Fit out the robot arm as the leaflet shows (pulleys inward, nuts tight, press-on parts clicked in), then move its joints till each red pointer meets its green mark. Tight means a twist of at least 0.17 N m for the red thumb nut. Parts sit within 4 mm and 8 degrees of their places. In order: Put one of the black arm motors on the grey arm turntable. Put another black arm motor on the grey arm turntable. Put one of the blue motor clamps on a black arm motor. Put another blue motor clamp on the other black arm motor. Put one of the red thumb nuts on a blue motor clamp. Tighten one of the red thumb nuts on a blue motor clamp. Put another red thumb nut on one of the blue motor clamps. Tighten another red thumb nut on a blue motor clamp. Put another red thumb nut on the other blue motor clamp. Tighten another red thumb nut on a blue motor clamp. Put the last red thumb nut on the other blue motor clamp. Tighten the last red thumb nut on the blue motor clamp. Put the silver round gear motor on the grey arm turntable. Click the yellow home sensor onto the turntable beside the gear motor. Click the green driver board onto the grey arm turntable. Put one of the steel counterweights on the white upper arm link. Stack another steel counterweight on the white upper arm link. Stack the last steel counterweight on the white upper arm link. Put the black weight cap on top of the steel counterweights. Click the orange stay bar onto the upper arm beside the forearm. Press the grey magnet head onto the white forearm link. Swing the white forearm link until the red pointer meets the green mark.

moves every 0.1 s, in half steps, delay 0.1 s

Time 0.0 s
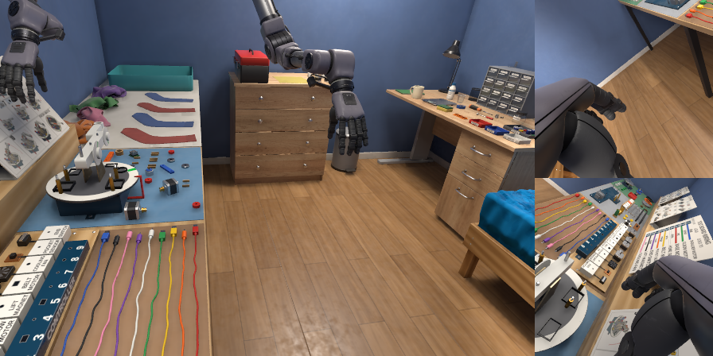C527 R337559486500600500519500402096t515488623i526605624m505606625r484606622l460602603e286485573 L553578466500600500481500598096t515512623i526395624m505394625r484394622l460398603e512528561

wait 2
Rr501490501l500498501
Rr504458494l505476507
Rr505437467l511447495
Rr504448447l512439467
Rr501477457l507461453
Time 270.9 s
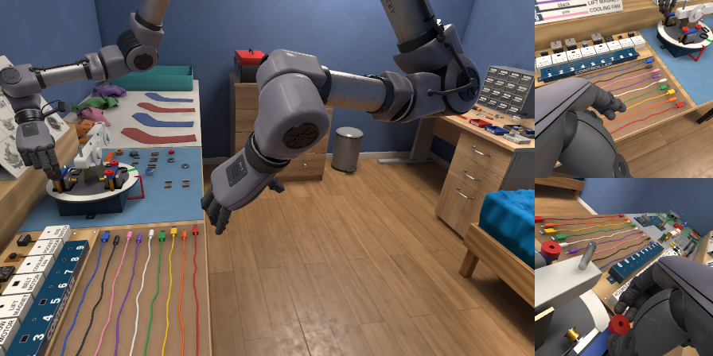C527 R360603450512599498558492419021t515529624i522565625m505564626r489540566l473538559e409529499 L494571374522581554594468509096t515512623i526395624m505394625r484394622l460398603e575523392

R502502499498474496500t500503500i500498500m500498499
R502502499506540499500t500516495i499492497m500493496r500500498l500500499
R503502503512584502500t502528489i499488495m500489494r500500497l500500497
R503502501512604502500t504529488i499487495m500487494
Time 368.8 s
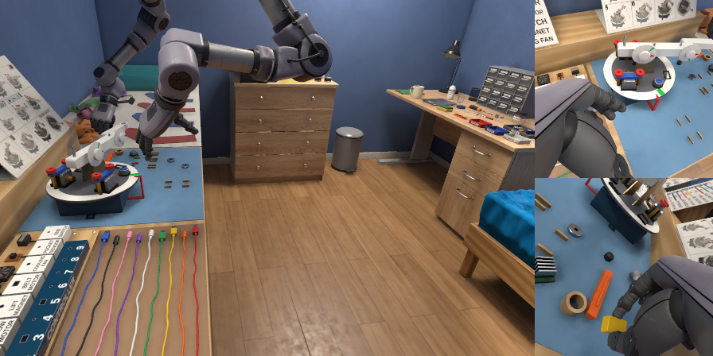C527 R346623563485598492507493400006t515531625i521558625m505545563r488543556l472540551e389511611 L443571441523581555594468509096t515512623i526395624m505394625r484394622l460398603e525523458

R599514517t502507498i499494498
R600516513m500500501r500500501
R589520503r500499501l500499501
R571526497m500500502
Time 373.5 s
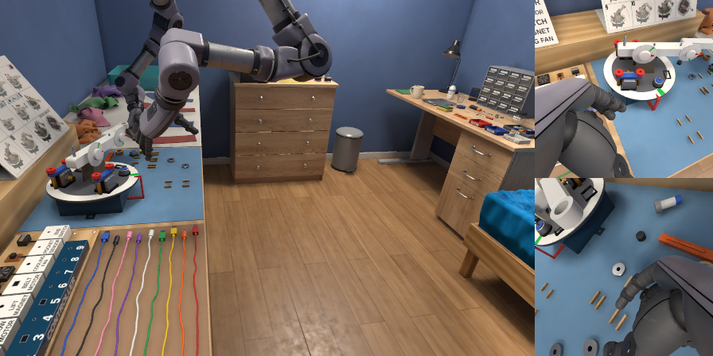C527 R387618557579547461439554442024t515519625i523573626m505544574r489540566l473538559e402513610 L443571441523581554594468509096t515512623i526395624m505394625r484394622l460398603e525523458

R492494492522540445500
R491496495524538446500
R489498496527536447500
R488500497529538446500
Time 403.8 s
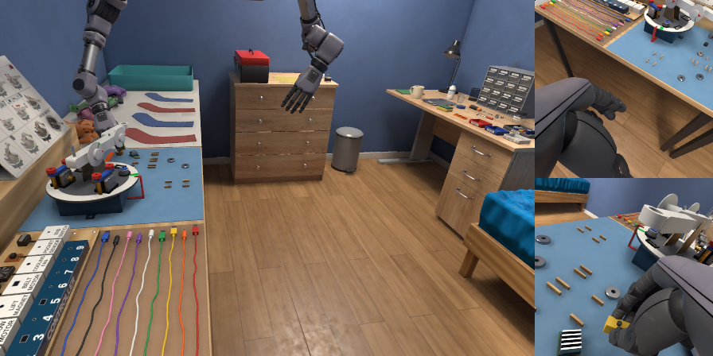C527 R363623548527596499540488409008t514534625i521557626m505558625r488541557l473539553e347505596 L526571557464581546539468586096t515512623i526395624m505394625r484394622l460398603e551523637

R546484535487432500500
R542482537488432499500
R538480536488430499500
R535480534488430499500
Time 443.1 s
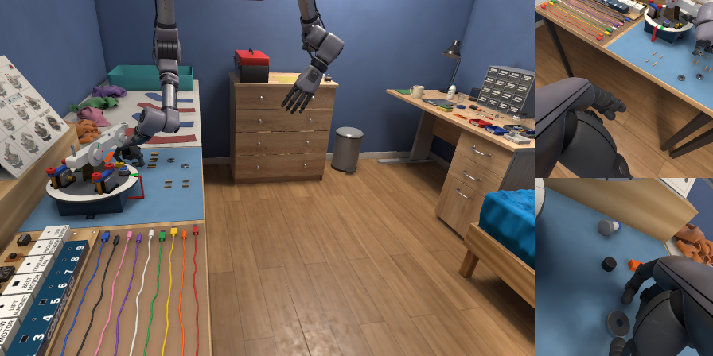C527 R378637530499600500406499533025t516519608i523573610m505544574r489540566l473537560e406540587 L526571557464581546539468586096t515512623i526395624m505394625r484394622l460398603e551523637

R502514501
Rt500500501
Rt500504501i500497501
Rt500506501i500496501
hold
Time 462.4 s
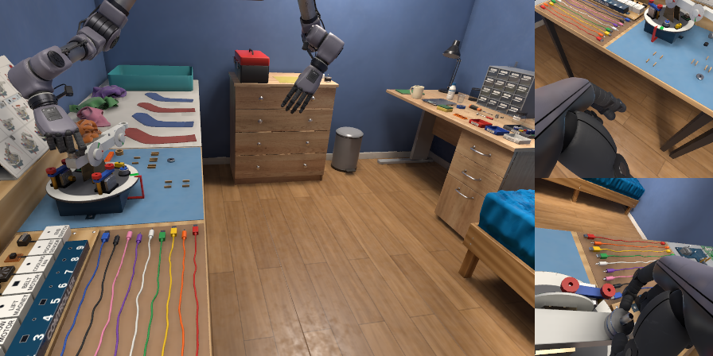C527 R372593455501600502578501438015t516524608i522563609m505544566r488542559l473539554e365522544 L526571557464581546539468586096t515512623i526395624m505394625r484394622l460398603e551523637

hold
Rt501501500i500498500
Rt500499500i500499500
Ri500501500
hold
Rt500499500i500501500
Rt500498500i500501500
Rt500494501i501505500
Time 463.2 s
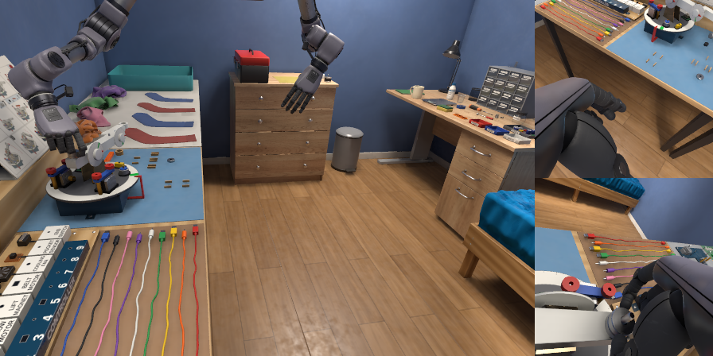C527 R372593455501600502578501438017t516522608i522565610m505544566r488542559l473539554e365522544 L526571557464581546539468586096t515512623i526395624m505394625r484394622l460398603e551523637

Rt500495500i501508500m500500504r500499503l500499503
Rt500498500m500500506r500499505l500499504
Rt500502500i500503500m500500506r500499505l500499504
R500492500t500503500m500500504r500499504l500499503
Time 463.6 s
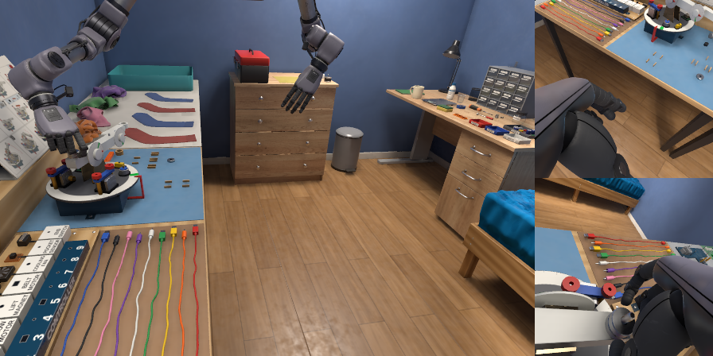C527 R372593455501600502578501438025t515518609i523572610m505544570r489541563l473538557e365522544 L526571557464581546539468586096t515512623i526395624m505394625r484394622l460398603e551523637

R500476500t500503500
R500464500m500500502
R500462497
R498474499
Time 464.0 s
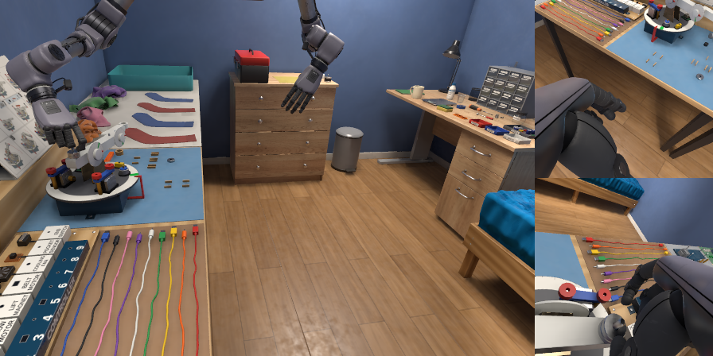C527 R372588455500600502578501438022t516521609i523572610m505544574r489540566l473537559e362521545 L526571557464581546539468586096t515512623i526395624m505394625r484394622l460398603e551523637

R500490500
hold
hold
hold
R517500518t500498500i500501500
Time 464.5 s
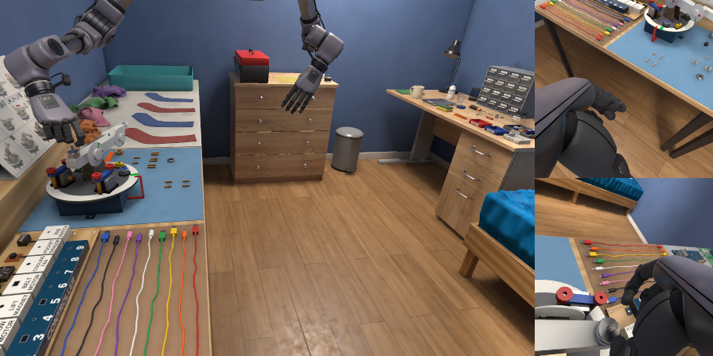C527 R372585455501600502578501438022t516521609i523572610m505544574r489540566l473537559e360520546 L526571557464581546539468586096t515512623i526395624m505394625r484394622l460398603e551523637

R535500536
R552502557
R564504568i500501500
R566512575500498497500
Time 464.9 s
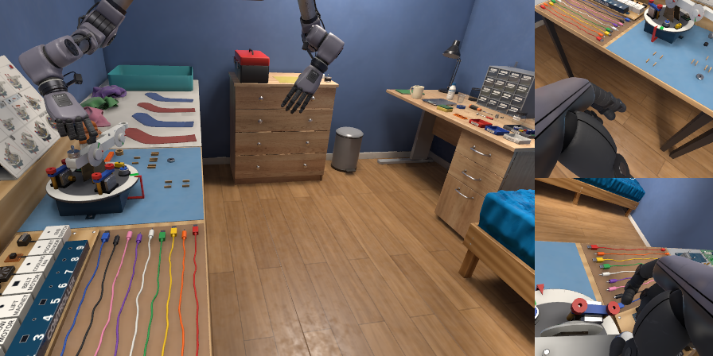C527 R379585463500600502578501438024t515519609i523573610m505544574r489540566l473537559e359521554 L526571557464581547539468586096t515512623i526395624m505394625r484394622l460398603e551523637

R567520580
R562528584
R556534585500498497500
R550540587
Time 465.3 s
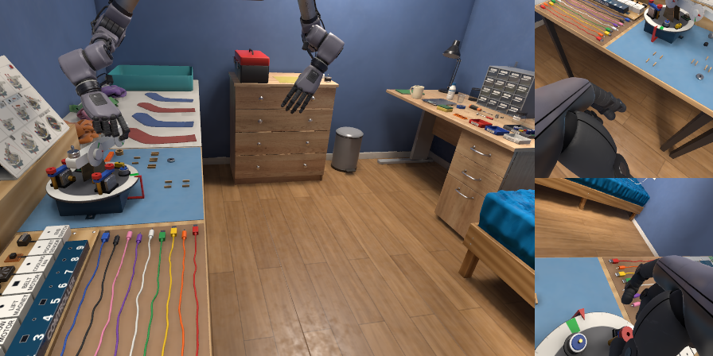C527 R393589480501600502579500438025t515519609i523574610m505544574r489540566l473537559e360524571 L526571557464581547539468586096t515512623i526395624m505394625r484394622l460398603e551523637

R545542586500498500500
R542544587
R541544588500498500500
R536544589500496500500
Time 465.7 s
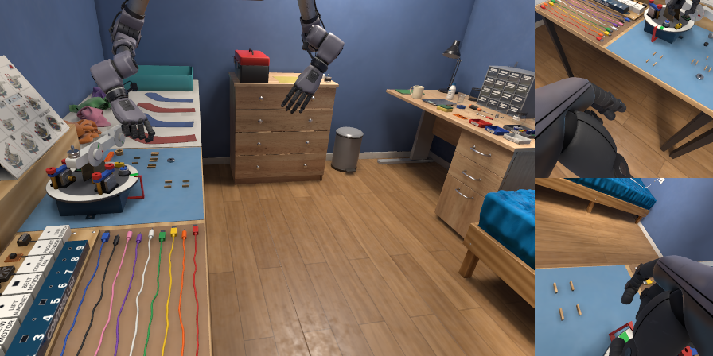C527 R403599500501600501579500439025t515519609i523574610m505544574r489540566l473537559e369527588 L526571557464581547539468586096t515512623i526395624m505394625r484394622l460398603e551523637

R533546592
R528548593500496500500
R523550592
R514554591498498499500
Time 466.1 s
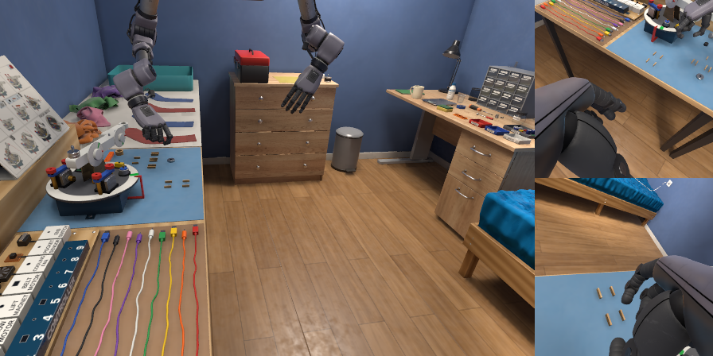C527 R410609520501600501581500441025t515519609i523574610m505544574r489540566l473537559e379527604 L526571557464581547539468586096t515512623i526395624m505394625r484394622l460398603e551523637

R508556586498498499500
R500558580500498500500
R496556569500498500500
R492546554499498502500
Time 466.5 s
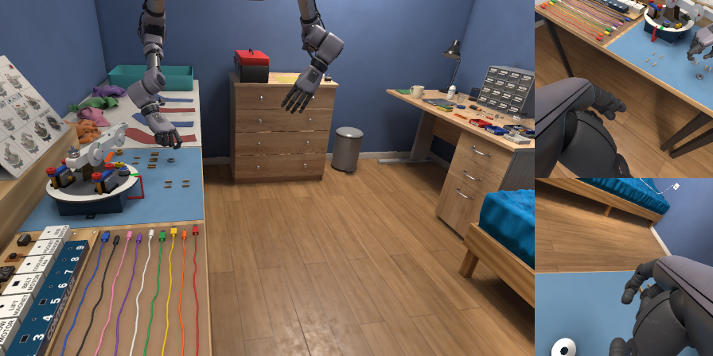C527 R412621539501600500582499442025t516519609i523574610m505544574r489540566l473537559e385524614 L526571557464581547539468586096t515512623i526395624m505394625r484394622l460398603e551523637

R492530534
R496516515
hold
R500500500
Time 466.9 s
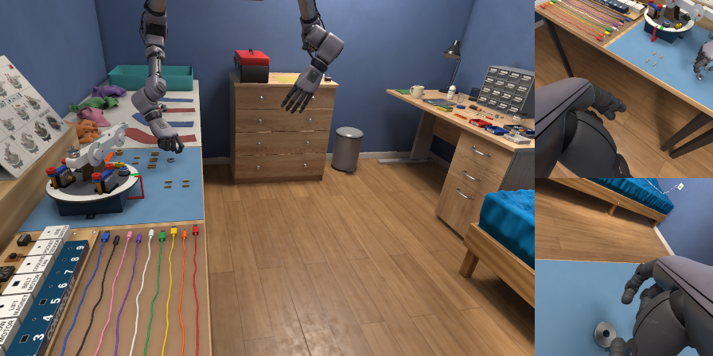C527 R411629547501600499582499443025t516519609i523574610m505544574r489540566l473537559e386523616 L526571557464581546539468586096t515512623i526395624m505394625r484394622l460398603e551523637

hold
R500502500
R498518499502498501500
R496534499
R496538499
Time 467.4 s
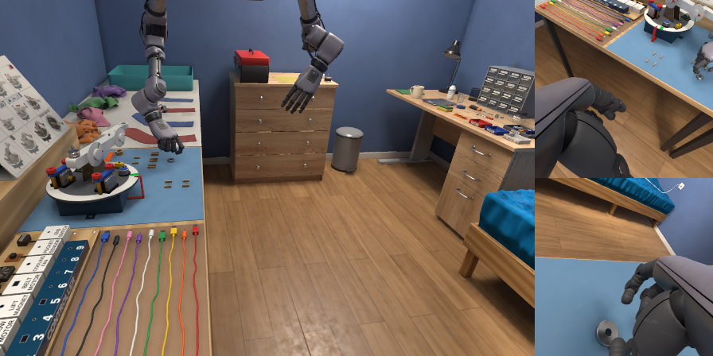C527 R411630547500600500583500444025t516519609i523574610m505544574r489540566l473537559e387524615 L526571557464581547539468586096t515512623i526395624m505394625r484394622l460398603e551523637

R497534500
R500528500
R500520500
hold
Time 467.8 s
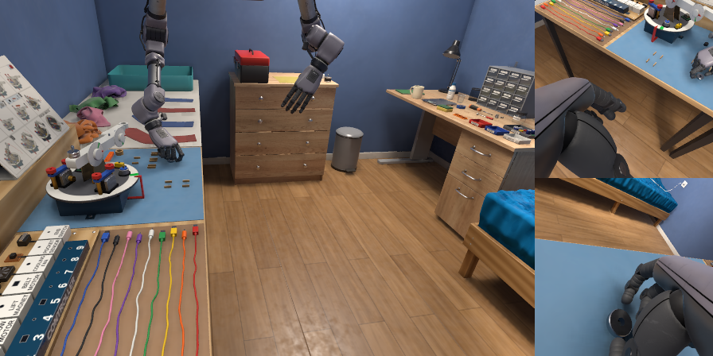C527 R410638547500600500583500444025t516519609i523574610m505544574r489540566l473537559e388527610 L526571557464581546539468586096t515512623i526395624m505394625r484394622l460398603e551523637

Rt500503500i500498500
Rt500506500i500496500
hold
R499504502i500496500
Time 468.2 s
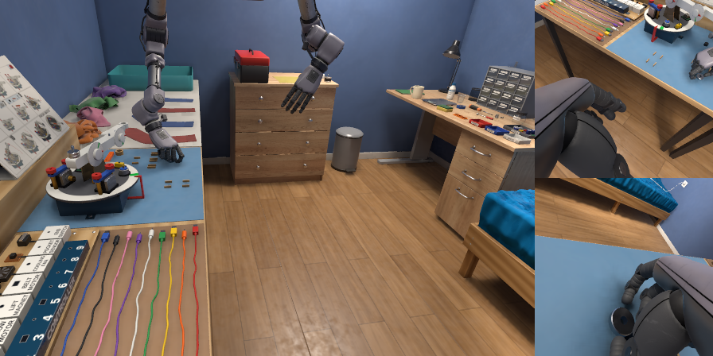C527 R410639547500600500583500444023t516520608i523573609m505544574r489540566l473537559e388528610 L526571557464581546539468586096t515512623i526395624m505394625r484394622l460398603e551523637

Ri500496501
Ri500496501
Ri500496501
Rt500503500i500496500
Ri500495500
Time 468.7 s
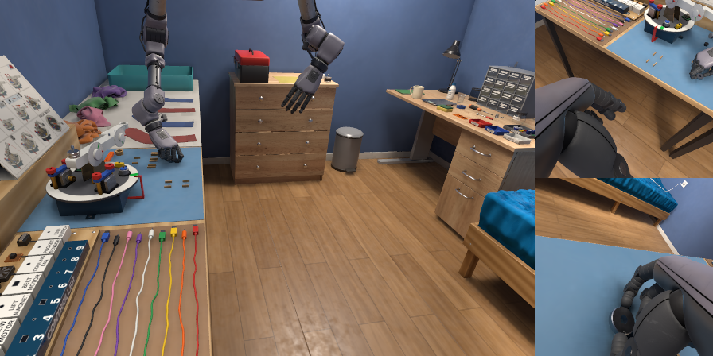C527 R410639547500600500583500444017t516524608i523569609m505544574r489540566l473537559e388528610 L526571557464581546539468586096t515512623i526395624m505394625r484394622l460398603e551523637

Rt500503500
R499504502t500499500i500499500
Rt500502499i500498499m500500497r500500498l500500498
Rr500500497
Ri500497500m500500497l500500497
Rt500502500m500500497r500500497
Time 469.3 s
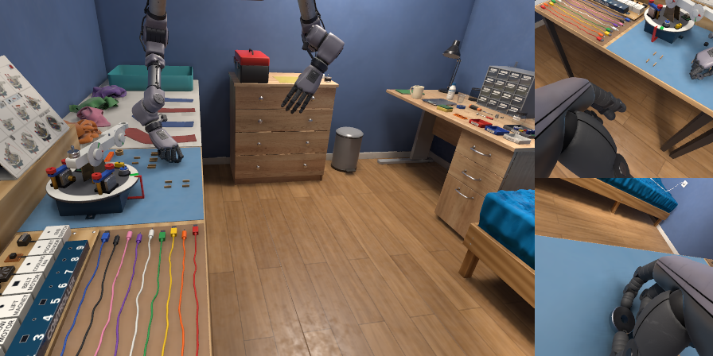C527 R410639547500600500583500444015t516525607i523567608m505544572r489540564l473537558e388528610 L526571557464581546539468586096t515512623i526395624m505394625r484394622l460398603e551523637

hold
Rm500500497r500501497l500501498
R499502502
R499496502t500502500m500500497
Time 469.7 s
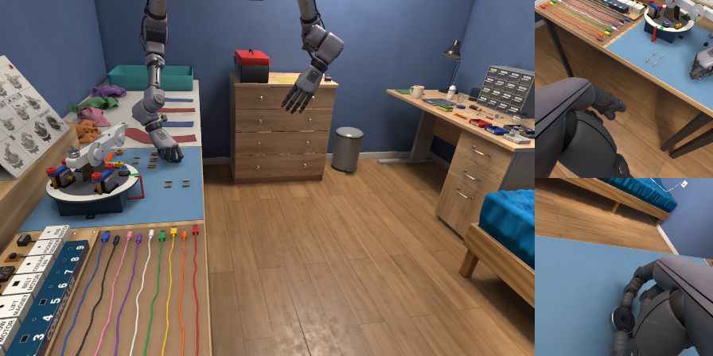C527 R410639547500600500583500444015t515525607i523566609m505544569r489540561l473538556e388528610 L526571557464581546539468586096t515512623i526395624m505394625r484394622l460398603e551523637

R499488502
R500470500
R498454496t501503500i500496499r500501499l500501499
R492446481503502500500
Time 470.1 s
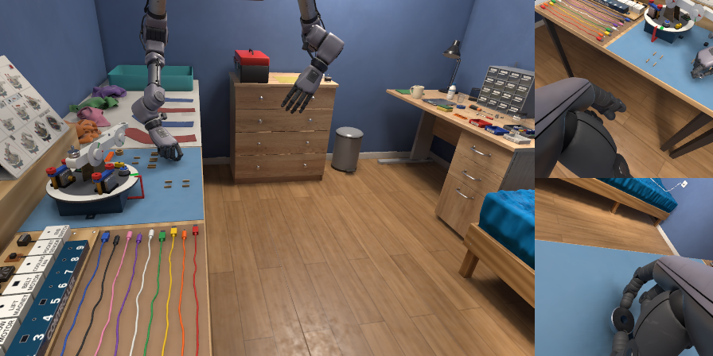C527 R410636547500600500583500444015t515525608i523566609m505544566r488541559l473538554e387526612 L526571557464581546539468586096t515512623i526395624m505394625r484394622l460398603e551523637

R487442460504506498500
R480440437506510499500
R475438424508512499500t501504499
R474436418508514499500
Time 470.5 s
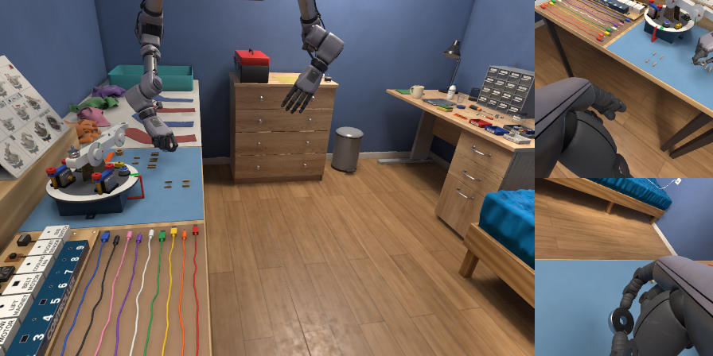C527 R407623539501600503580501440014t515525609i523565610m505544566r488542559l472539553e381523613 L526571557464581546539468586096t515512623i526395624m505394625r484394622l460398603e551523637

R474436418507514498500
R473438420507512498500
R473438420508512499500
R474438418508514499500
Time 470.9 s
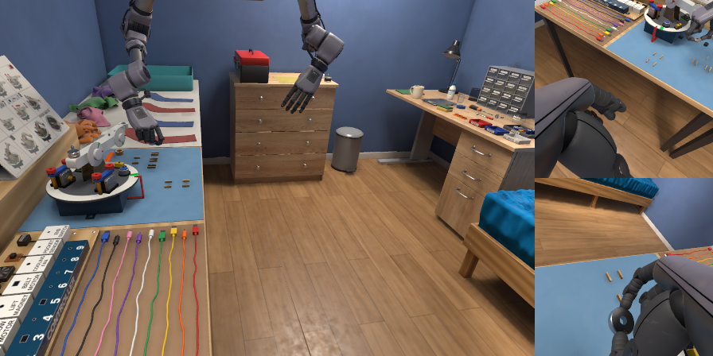C527 R402609522503600509574504433014t515525609i523565610m505544566r488542559l472539553e370523603 L526571557464581546539468586096t515512623i526395624m505394625r484394622l460398603e551523637

R474438421507514498500
R475442426507512498500
R478450433507510498500
R484458445504508498500
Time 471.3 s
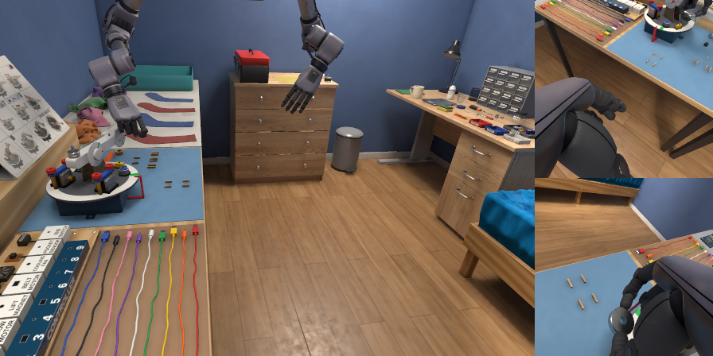C527 R396595505505599515567507426014t515525609i523565610m505544566r488542559l472539553e359520589 L526571557464581546539468586096t515512623i526395624m505394625r484394622l460398603e551523637

R488472466503506500500
R494488485
hold
R500500500
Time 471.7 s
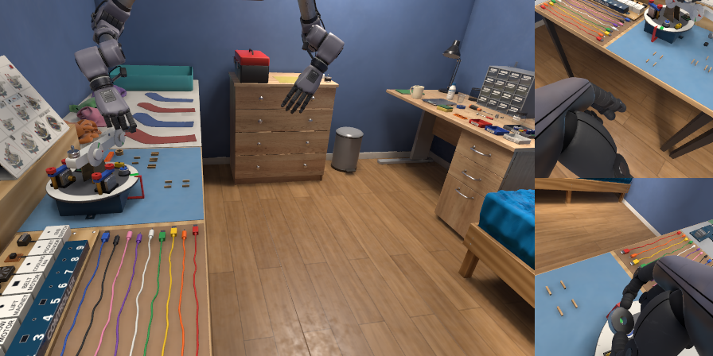C527 R393589496507598517564509423014t515525609i523565610m505544566r488542559l472539553e354518581 L526571557464581546539468586096t515512623i526395624m505394625r484394622l460398603e551523637

hold
B501499500
B501491499
B501478497
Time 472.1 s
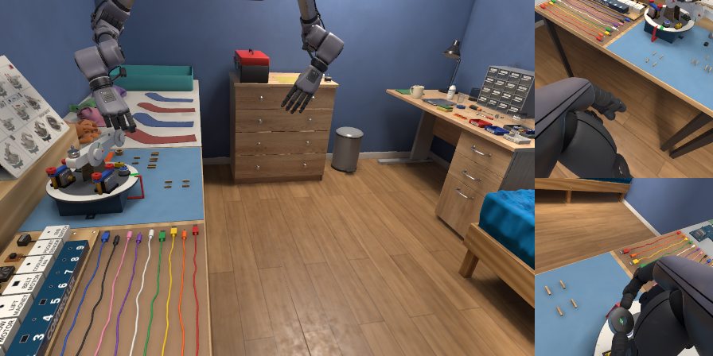C527 R393589496507598517564509423014t515525609i523565610m505544566r488542559l472539553e354518581 L526571557464581547539468586096t515512623i526395624m505394625r484394622l460398603e551523636

R494498501500500500500 B500469495
B500471495
R500500500 B501484497
hold
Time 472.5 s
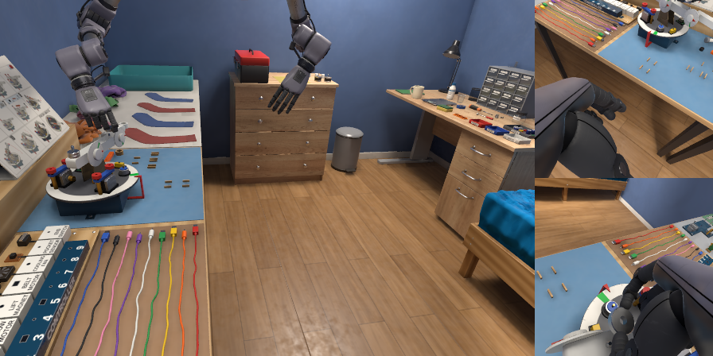C527 R381588494507598517563509423014t515525609i523565610m505544566r488542559l472539553e343518580 L514571554464581547540468586096t515512623i526395624m505394625r484394622l460398603e540523633

hold
hold
hold
hold
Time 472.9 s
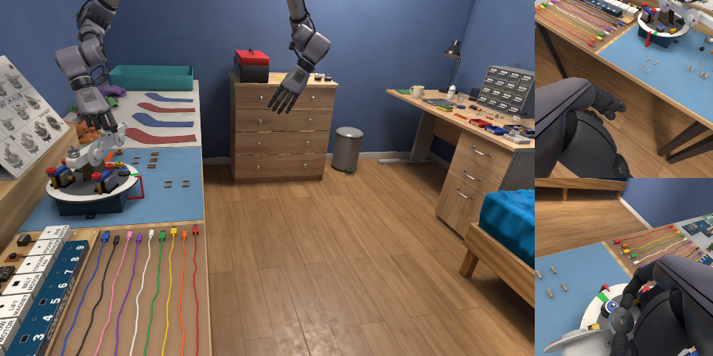C527 R380589494507598517563509423014t515525609i523565610m505544566r488542559l472539553e342518580 L514571554464581547540468586096t515512623i526395624m505394625r484394622l460398603e540523632

R495498479497500500500
R489496455496502502500
R485490429492502504500
R483484415489502505500
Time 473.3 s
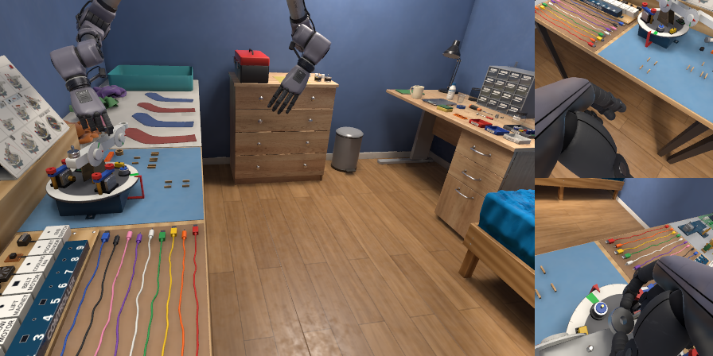C527 R379588487507599515562507422014t515525609i523565610m505544566r488542559l472539553e344519577 L514571554464581547540468586096t515512623i526395624m505394625r484394622l460398603e540523633

R478482407489502505500
R477482406489502505500
R478484412491502506500
R480490419491504506500
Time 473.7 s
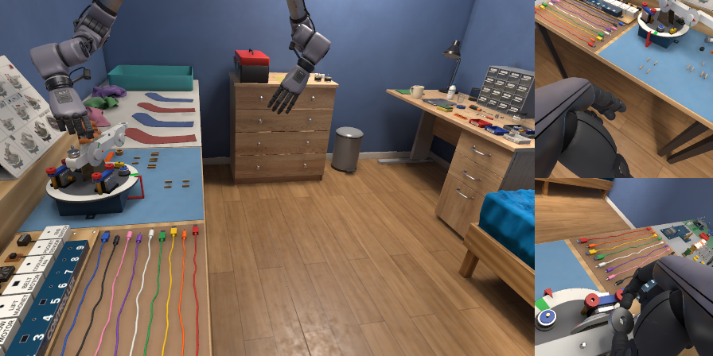C527 R374584467504600507561503421014t515525609i523565610m505544566r488542559l472539553e348524563 L514571554464581547540468586096t515512623i526395624m505394625r484394622l460398603e540523633

R484506444491504506500
R491518471
R495516489496500502500
hold
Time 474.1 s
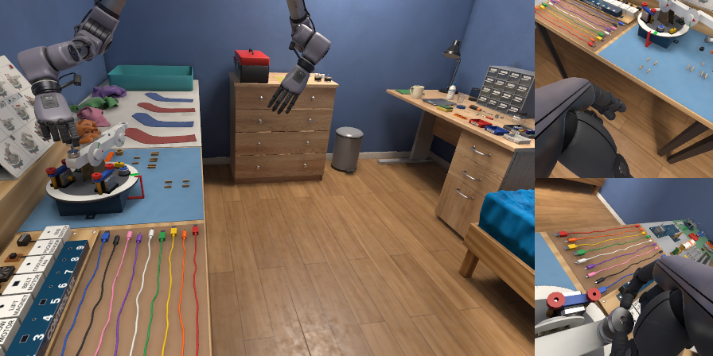C527 R371586456501600502559501419014t515525609i523565610m505544566r488542559l472539553e354527554 L514571554464581547540468586096t515512623i526395624m505394625r484394622l460398603e540523632

hold
hold
R502500501502500501500
R502502501503500502500
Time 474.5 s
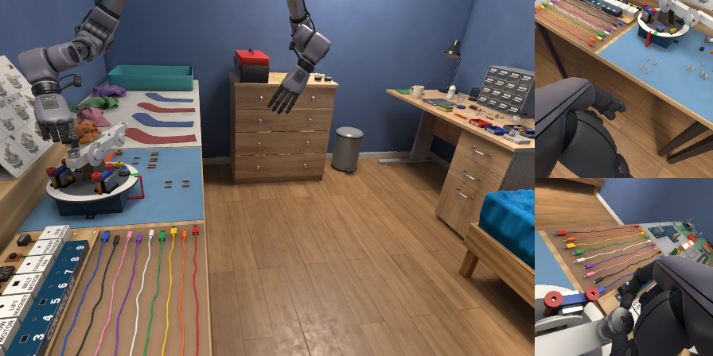C527 R371586456501600501559501420014t515525609i523565610m505544566r488542559l472539553e354527554 L514571554464581547540468586096t515512623i526395624m505394625r484394622l460398603e540523633

R501506498
R500508500
R500508500
R500510500
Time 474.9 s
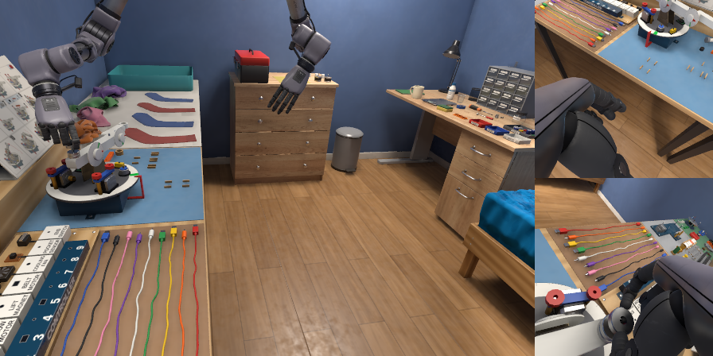C527 R371588456500600503559502420014t515525609i523565610m505544566r488542559l472539553e356527553 L514571554464581547540468586096t515512623i526395624m505394625r484394622l460398603e540523632

R500512500
R500516500t500504498
R500512500
R500508500
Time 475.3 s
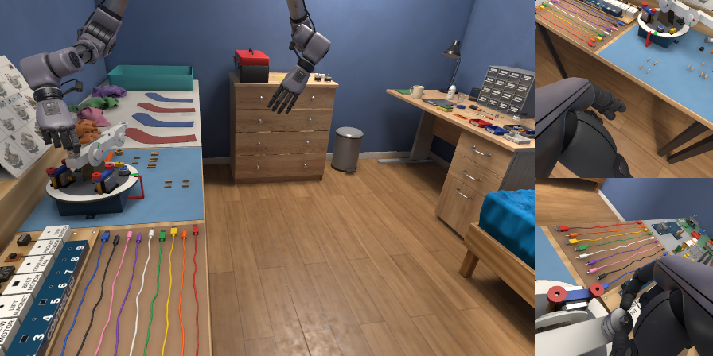C527 R371590456500600503559502420013t516526608i523565609m505544566r488542559l472539553e357528553 L514571554464581547540468586096t515512623i526395624m505394625r484394622l460398603e540523633

R500508500
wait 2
Rt500502500
Rt500501500i500499500
Rt500499500i500501500
hold
Rt500498500i500501500
Ri500501500
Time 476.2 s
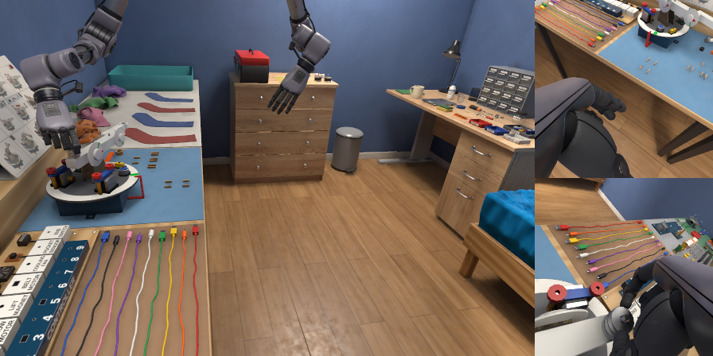C527 R371591456500600503559502420014t516526606i523567610m505544566r488542559l472539553e357528552 L513571554464581547540468586096t515512623i526395624m505394625r484394622l460398603e540523632

Rt500496501i500503500
Rt500495501i500504500
hold
Rt500499500i500503500m500500503r500499503l500499502
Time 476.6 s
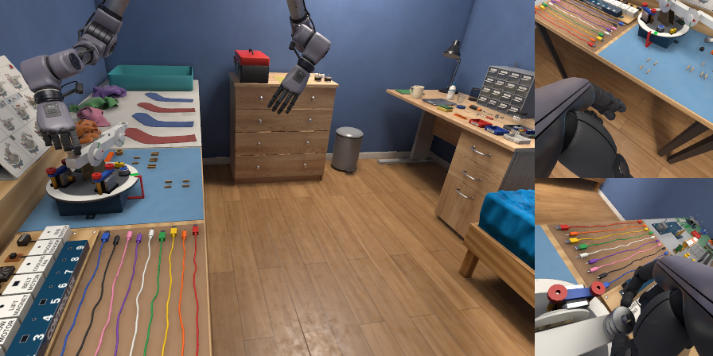C527 R371591456500600503559502420020t516522607i523569610m505544566r488542559l472539553e358529552 L514571554464581547540468586096t515512623i526395624m505394625r484394622l460398603e540523632

R500498500t500501501m500500506r500499505l500499504
R500486500t500501501m500500506r500499505l500499504
R500476500m500500505r500499504l500499504
R500472500r500499503
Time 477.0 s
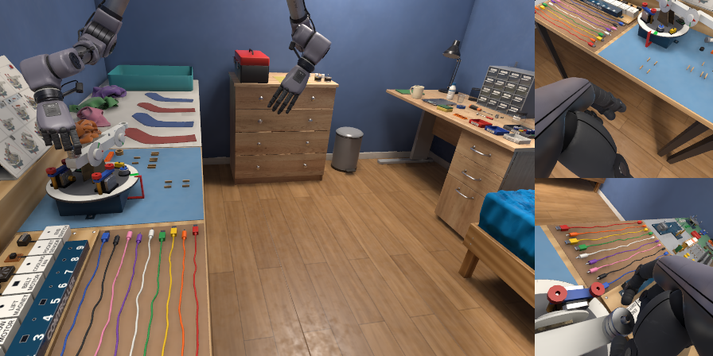C527 R371590456500600503559502420022t516521608i523572610m505544571r489541563l473538557e357528553 L514571554464581547540468586096t515512623i526395624m505394625r484394622l460398603e540523632

R500476500
R500486500r500500501
hold
hold
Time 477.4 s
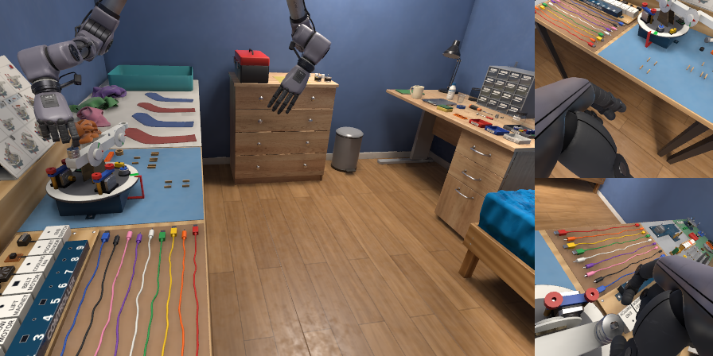C527 R371585456500600503559502420022t516521608i523572610m505544574r489540566l473537559e355527553 L514571554464581547540468586096t515512623i526395624m505394625r484394622l460398603e540523632

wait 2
Rt500498504i500503506m500500505
Rt499490512i501514514m500505523
Rt499477515i502526515m500527543
Rt500472510i502525508m500552544
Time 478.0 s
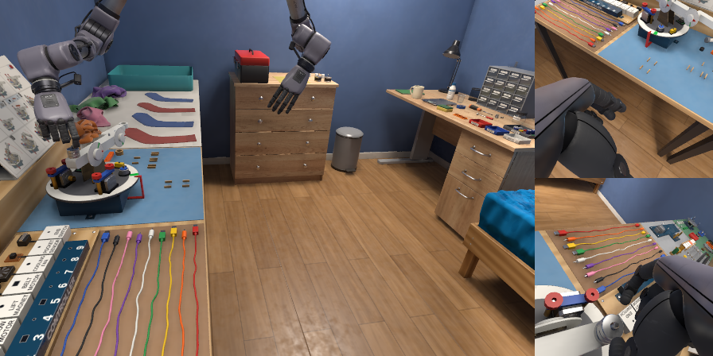C527 R371585456500600503559502420027t515518613i523577617m505543581r489540566l473537559e355527553 L514571554464581547540468586096t515512623i526395624m505394625r484394622l460398603e540523633

Rt501477503i502518500m500555527
Rm500538508
Rt500495499m500517500
Ri500501500
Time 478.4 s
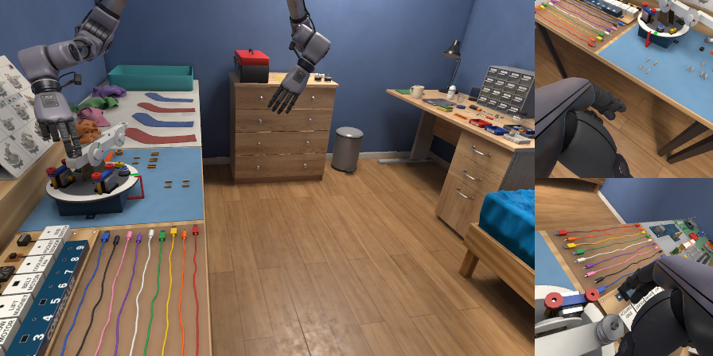C527 R371585456500600503559502420096t515489623i526605624m505600626r489540566l473537559e355527553 L514571554464581547540468586096t515512623i526395624m505394625r484394622l460398603e540523633

hold
R494500501t500501500i499494501m500498500
R473502503t500505501i499490501m500494500
R446504505498498499500t500508501i499488500m500491500
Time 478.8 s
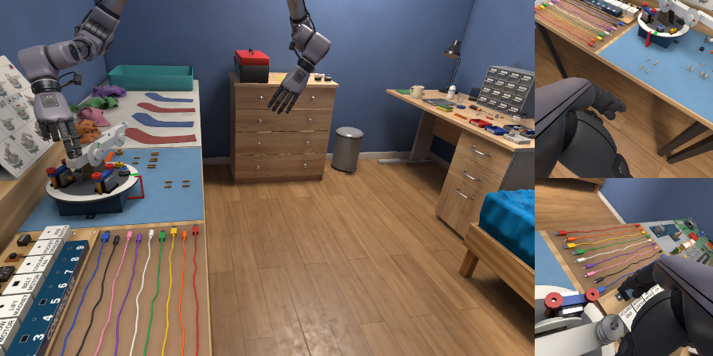C527 R371585456500600503559502420096t515488623i526604625m505605625r489540566l473537559e354527553 L514571554464581547540468586096t515512623i526395624m505394625r484394622l460398603e540523633

R428510514498496496500t500510501i499490500m500490500
R428514524498494496500t500511500i499490500m500489500
R439522542498494496500t500511500i499490500m500489500
R455526559t500511500i499489500m500489500
